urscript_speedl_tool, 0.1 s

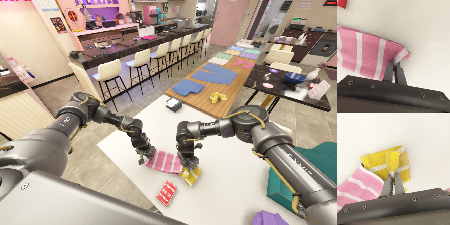R 117 686 235, 16 97 -16, 69 -23 -68, 7. L -124 737 316, 15 99 -3, -96 16 23, 7. Base. Head 15 45. Camera 754, 0 71 71, 100 0 0

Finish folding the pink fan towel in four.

speedl(in_tool([-0.001, -0.058, 0.046, -0.29, -0.01, 0.00]), a=5) # right
rq_move(243) # right
speedl(in_tool([0.000, 0.000, 0.000, 0.00, 0.00, 0.00]), a=5) # left
rq_move(245) # left
set_base([0.000, 0.000, 0.00])
set_head([0.00, 0.00])
